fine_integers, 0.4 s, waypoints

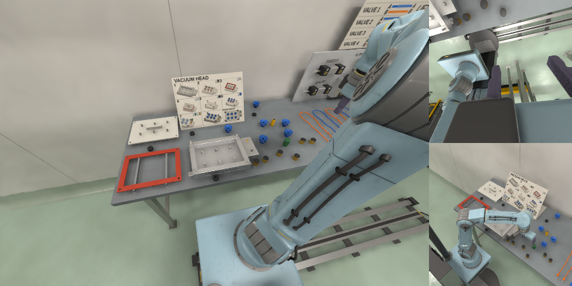R 316 -321 343, 0 0 -100, 0 -100 0, 72. Base. Camera 17 168 625, 65 -14 -75, -21 -98 0
31643,-32066,34297,-31415,11,-11,7199,0,0,0

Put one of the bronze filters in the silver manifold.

31943,-32128,32789,-31414,143,-13,3899,0,0,0
